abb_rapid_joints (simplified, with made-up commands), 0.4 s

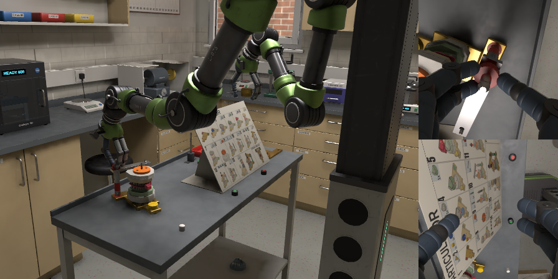R joints 32 4 134 22 -102 157, 426 -392 332, 0 0 -100, -100 -3 0, 61, tips 0 -40 146, 12 39 147, -12 38 147. L joints -14 28 65 -6 -61 -168, 662 80 137, -12 0 -99, 99 -6 -12, 18, tips 0 18 145, 12 -18 147, -12 -17 146. Torso joints 837. Base. Camera -249 917 590, 52 -81 -29, -84 -54 2
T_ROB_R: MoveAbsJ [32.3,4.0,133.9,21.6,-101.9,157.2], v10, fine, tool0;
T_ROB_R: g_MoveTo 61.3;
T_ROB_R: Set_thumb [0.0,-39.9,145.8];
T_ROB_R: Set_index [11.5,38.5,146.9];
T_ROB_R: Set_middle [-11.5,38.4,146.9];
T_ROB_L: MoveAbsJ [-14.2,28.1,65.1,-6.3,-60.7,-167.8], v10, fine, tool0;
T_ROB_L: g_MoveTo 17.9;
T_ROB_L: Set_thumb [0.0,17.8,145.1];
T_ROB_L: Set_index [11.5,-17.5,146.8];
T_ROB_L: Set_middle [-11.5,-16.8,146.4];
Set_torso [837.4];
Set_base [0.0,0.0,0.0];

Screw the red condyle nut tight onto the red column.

T_ROB_R: MoveAbsJ [32.3,4.0,134.0,21.6,-101.9,157.2], v10, fine, tool0;
T_ROB_R: g_MoveTo 61.9;
T_ROB_R: Set_thumb [0.0,-40.2,145.8];
T_ROB_R: Set_index [11.5,38.9,146.9];
T_ROB_R: Set_middle [-11.5,38.8,146.9];
T_ROB_L: MoveAbsJ [-16.2,29.8,62.5,-23.1,-68.3,-133.7], v200, fine, tool0;
T_ROB_L: g_MoveTo 24.5;
T_ROB_L: Set_thumb [0.0,21.5,145.3];
T_ROB_L: Set_index [11.5,-21.4,146.9];
T_ROB_L: Set_middle [-11.5,-20.3,146.5];
